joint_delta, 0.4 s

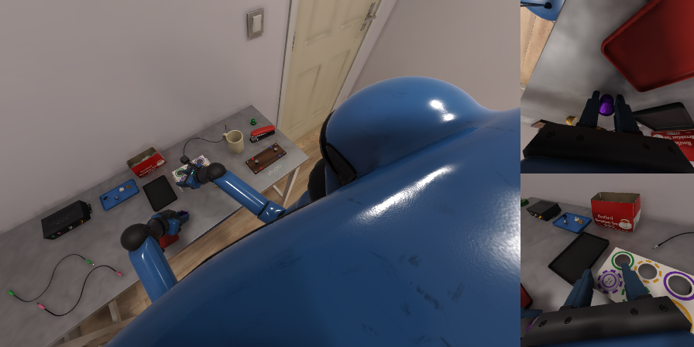R joints -16 0 105 21 -54 156, 569 -9 856, 66 49 -57, 59 -80 0, 51. L joints -8 -8 120 23 -90 -43, 436 81 821, 29 -43 -86, 82 57 0, 28. Torso joints 630. Base. Camera 80 -42 1538, 37 -31 -88, -65 -76 0

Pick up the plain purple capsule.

R515468589575471525500 L514516551527459490497 B500500500
